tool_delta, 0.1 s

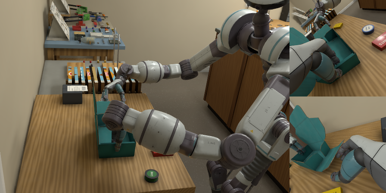R -89 745 1444, 34 54 -77, -92 0 -40, 55, tips 21 20 153, 30 96 155, 6 96 154. L -48 746 1062, -2 100 2, 9 3 -100, 4, tips 21 -43 152, 29 -68 154, 6 -66 153. Base. Camera 1610, 4 43 90, 100 -9 0

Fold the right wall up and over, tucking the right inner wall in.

R521505498503494482499t500501500i501500500m500500500 L500499507500500500496t503476491i500515494m501505497 B500500500
